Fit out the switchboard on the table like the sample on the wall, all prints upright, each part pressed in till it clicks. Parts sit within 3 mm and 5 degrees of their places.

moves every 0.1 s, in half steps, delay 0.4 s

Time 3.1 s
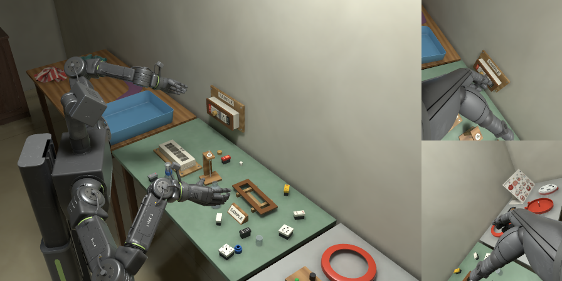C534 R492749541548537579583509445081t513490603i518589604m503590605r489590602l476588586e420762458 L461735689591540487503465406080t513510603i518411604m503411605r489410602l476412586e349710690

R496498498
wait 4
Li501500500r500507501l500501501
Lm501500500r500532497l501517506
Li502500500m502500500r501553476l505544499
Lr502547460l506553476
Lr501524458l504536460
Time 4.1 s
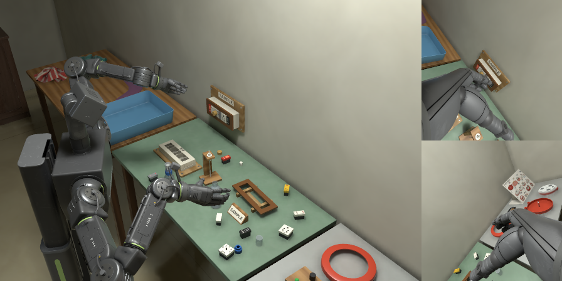C534 R492749540548537579583509445081t513490603i518589604m503590605r489590602l476588586e420762458 L461735689591540487503465406080t513510603i518411604m503411605r489410602l476412586e349710690

Lr501504475l502513468
Lr500500493l500500485
Lr500500498l501500497
Lr500500498l501500498
L496500502502502502500r500500498
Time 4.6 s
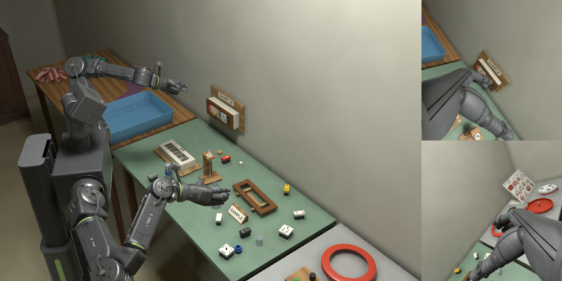C534 R492749540548537579583509445081t513490603i518589604m503590605r489590602l476588586e420762458 L461735689591540487503465406080t513510603i520411604m505411605r491467566l482468567e349710690

L493502509505502506500l500500499
L490506517507504509500
L484510524509508513500l500499499e490512503
Re498494498 L481512532514512519500e487520507
L478516538516514523500r500499500e485522509
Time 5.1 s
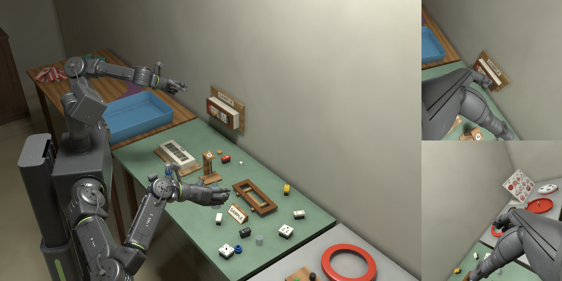C534 R492749540548537579583509445081t513490603i518589604m503590605r489590602l476588586e420762458 L461735689590541487502465406080t513511603i520411604m505411605r491467556l483468551e349710690

L472522543519518526500e483522508
L468528547519522530500e481526508
L465534550519526532500e479530508
L461538550521532534500e479534508
L457544550522538536500e479536508
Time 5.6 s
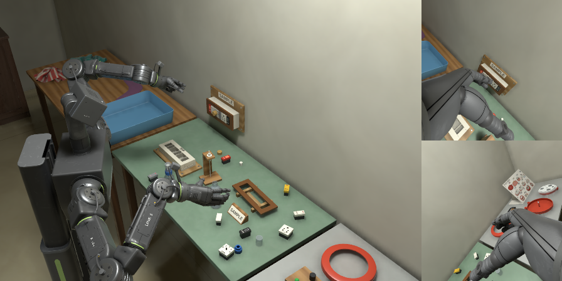C534 R492749540548537579583509445081t513490603i518589604m503590605r489590602l476588586e419761457 L456739697582556484498476403080t513511603i520411604m505411605r491466556l482467550e345714691

L454550549522544538500e479540510
L452554547522550536500e481544512
L452560543521558534500e481548512
L451564539521564532500e485548511
L453566537523568530500e487550511
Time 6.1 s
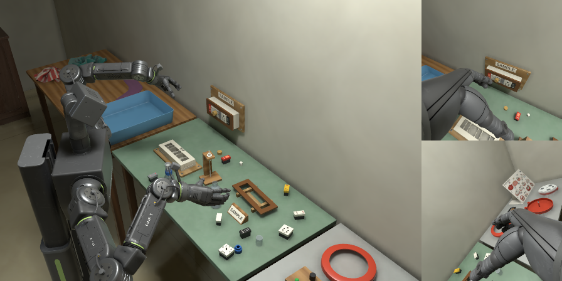C534 R492749540548537579583509445081t513490603i518589604m503590605r489590602l476588586e419761457 L448748707561576477480487403080t513511603i520411604m505411605r491466556l482467550e341720693

L455566532524572524500e491550511
L458568528524578520500e493550511
L462570526523580514500e495550511
L468570523525582510500e501548512
L474568521526582503500e503550512
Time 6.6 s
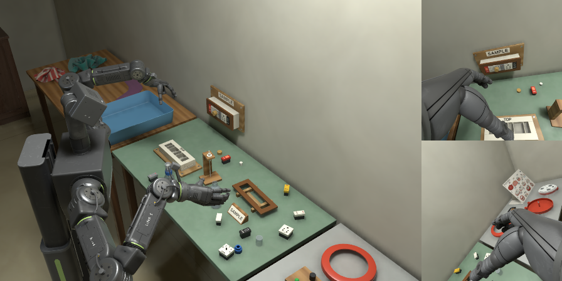C534 R492749541548537579583509445081t513490603i518589604m503590605r489590602l476588586e419761457 L436764717524592471435493424080t513511603i520411604m505411605r491466556l482467550e336733696

L479566516528582497500e507548511
L485562513527578491500e507546509
L491560513529576487500e509544509
L495556513529572485500e509538507
L499550510529568483500e511534509
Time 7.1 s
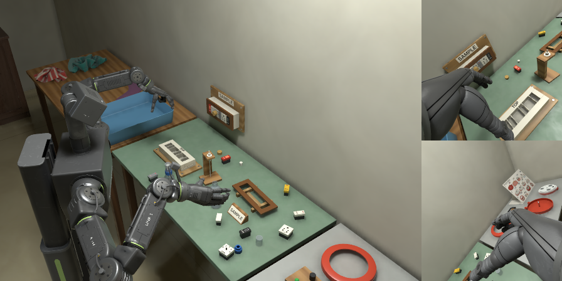C534 R492749541548537579583509445081t513490603i518589604m503590605r489590602l476588586e419761457 L429779722503598479404497471080t513511603i520411604m505411605r491466556l482467550e336742698

L503546508528562481500e513528507
L507540505526556479500e513526505
L509536505524550480500e513524505
L509530505522544480500e513522505
L508524503520536482500e508516503
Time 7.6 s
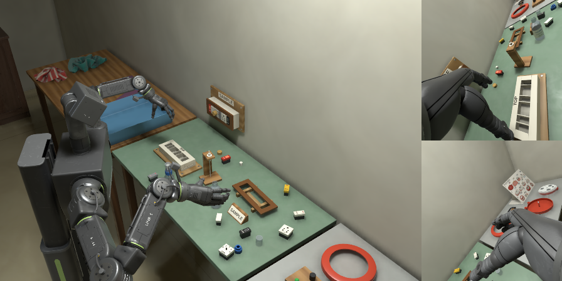C534 R492749541548537579583509445081t513490603i518589604m503590605r489590602l476588586e419761457 L428793726509600500406509532080t513511603i520411604m505411605r491466556l482467550e339753700

L506518503517530484500e506514501
L506514501513524487500e506512501
L504510502511518491500e508510503
L502506500507510493500
L500502498
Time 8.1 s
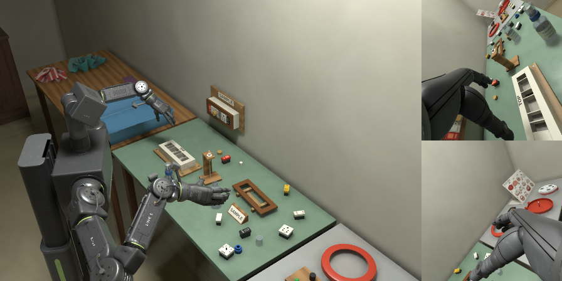C534 R492749541548537579583509445081t513490603i518589604m503590605r489590602l476588586e419761458 L431800728524596510422514561080t513511603i520411604m505411605r491466556l482467550e341757701

hold
hold
hold
hold
hold
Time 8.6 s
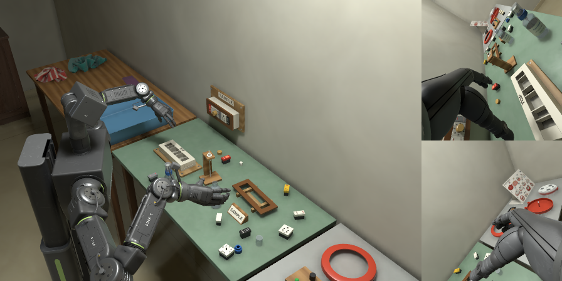C534 R492749541548537579583509445081t513490603i518589604m503590605r489590602l476588586e419761457 L432802728531594513429514569080t513511603i520411604m505411605r491466556l482467550e342759701

L496496496
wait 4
L507502473t500495501i500508501m500505500
L519506446t500490501i500513501m500511500
L532510415t500489501i500513501m500512500
L540512394t500494500i500504500m500511500
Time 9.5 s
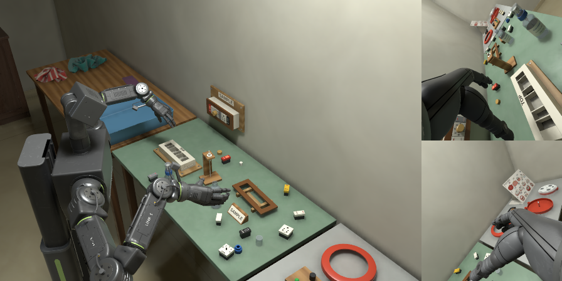C534 R492749541548537579583509445081t513490603i518589604m503590605r489590602l476588586e419761457 L432801728531594513429514569080t513511603i520411604m505411605r491466556l482467550e341759701

L547514379502500502500t500495500i500503500m500505500
L548516373t500495500
L550516371t501479499i499510500m500508499r500500498l500500498
L550516371502502500500t500495500i500501500m500503500r500500499l500500499
L548516371t500502500m500499500r501500500e556492519
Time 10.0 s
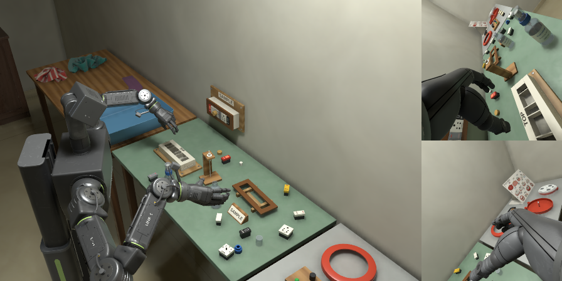C534 R492749541548537579583509445081t513490603i518589604m503590605r489590602l476588586e419761457 L438804712531594513429513569062t513500604i520424606m505424605r491466556l482467550e340758701

L548516371504500500500r500500501l500500501e570498521
L548514371
L550514371502500500500
L550516373502500502500t500501500
L550516373
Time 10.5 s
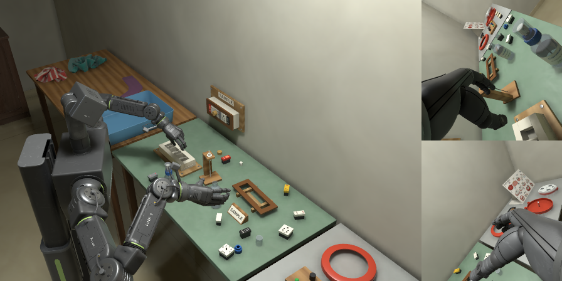C534 R492749541548537579583509445081t513490603i518589604m503590605r489590602l476588586e419761458 L449808684529594516429511570052t513492605i520427606m505427605r492466555l482467549e348754704

L548516373502500500500e641508499
L548514373502500500500e647512484
L548514375504500500500e652516469
L548516375e650524453
L548516375502498500500e647528438
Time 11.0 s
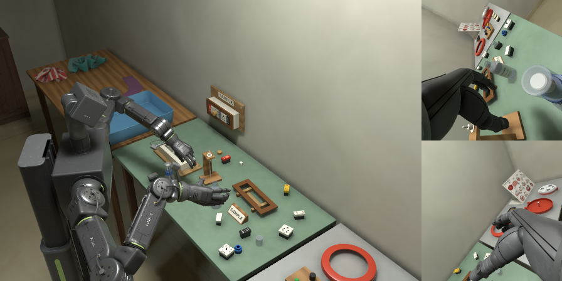C534 R492749540548537579583509445081t513490603i518589604m503590605r489590602l476588586e419761457 L462812652528594518429507570056t513495605i520427606m505426605r491466555l482467550e378756708

L548516375502498500500e640526426
L548516375502500502500
L550514375502500502500
L548516375502500502500
L548516375504500500500e596524388
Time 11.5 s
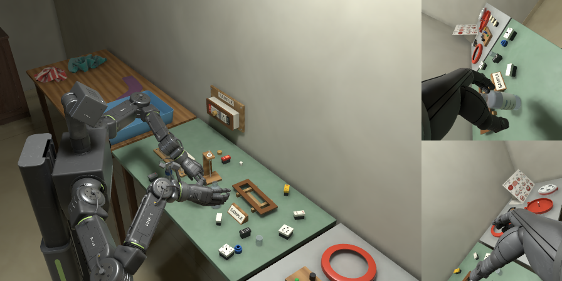C534 R492749540548537579583509445081t513490603i518589604m503590605r489590602l476588586e419761457 L473816624527594521428505570056t513495605i520427606m505426605r491466555l482467550e412761697

L548516375504500500500e585518381
L549516377e573514379
L549518377502500502500
L549518379
L547520381502500500500
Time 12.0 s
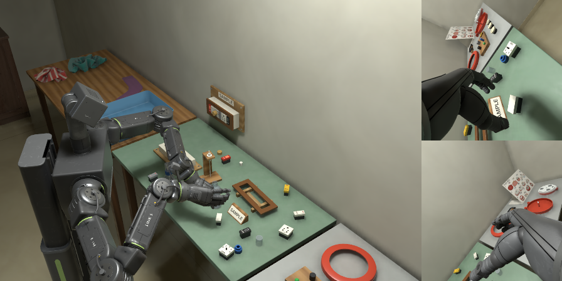C534 R492749540548537579583509445081t513490603i518589604m503590605r489590602l476588586e419761457 L484820598526594523428502570056t513495605i520427606m505426605r491466555l482467550e433766678

L546522389502500500500
L539522404e515510388
L531520423e507508407
L521518450e500516436
L513516473e494524462
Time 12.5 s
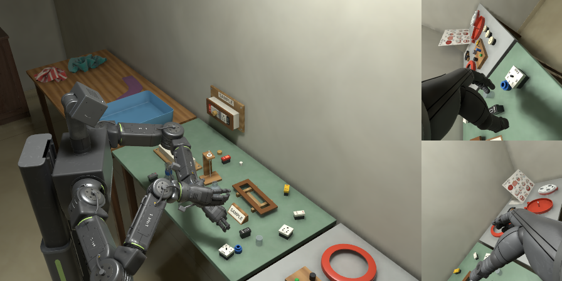C534 R492749540548537579583509445081t513490603i518589604m503590605r489590602l476588586e419761457 L495824570524593526428500570056t513495605i520427606m505426605r491466555l482467550e446769649

L507512489e494526480
L504510496e493522491
Le495516494
hold
hold
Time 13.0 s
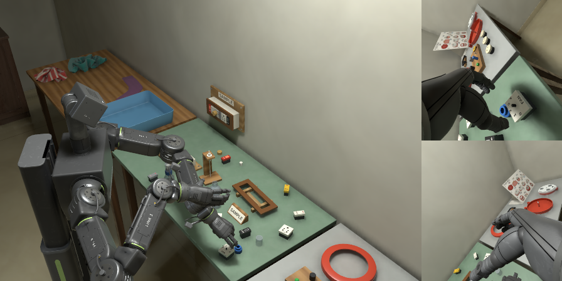C534 R492749540548537579583509445081t513490603i518589604m503590605r489590602l476588586e419761457 L501829555524593526428499570056t513495605i520427606m505426605r491466555l482467550e448773630

hold
hold
hold
L499498506
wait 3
L494510503e494518499
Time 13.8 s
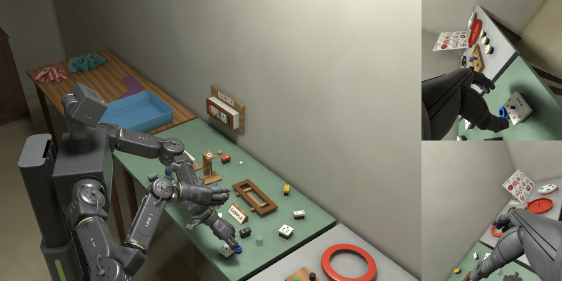C534 R492749540548537579583509445081t513490603i518589604m503590605r489590602l476588586e419761457 L501830555525593526428500570056t513495605i520427606m505426605r491466555l482467550e447776629

L492524505e488534499
L492540505
L493548507t500498500i500502500m500502500
L494542505t500495500m500503500
L494532503t500498500i500501500m500502500
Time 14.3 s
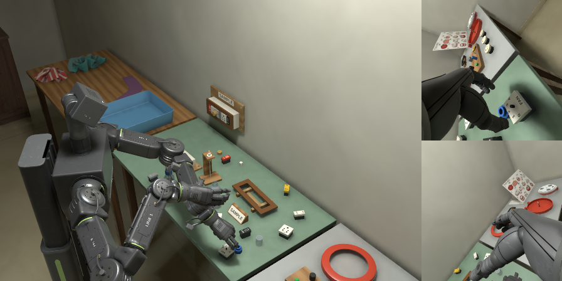C534 R492749540548537579583509445081t513490603i518589604m503590605r489590602l476588586e419761457 L501831555525593526428500570056t513495605i520427606m505426605r491466555l482467550e446776630

L496522502t500496500i500504500m500505500
L498518502t500496500i500504500m500505500
L498512502i500504500m500505500
Lt500496500i500504500m500505500
L498502500t500496500i500505500m500505500
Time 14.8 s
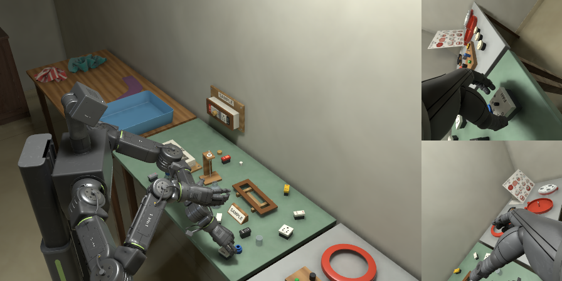C534 R492749540548537579583509445081t513490603i518589604m503590605r489590602l476588586e419761457 L500840556525593526428499570051t513492605i520428606m505428605r491466555l482467550e444783629

Lt500501500i500505500m501500500
Lt500497500i500501500m500501500
Lt501487498i500504499m500505498r500500498l501500499
Lt502478496i499508499m499510498l501500498
L498494502t502476495i499511498m500511497r500500497
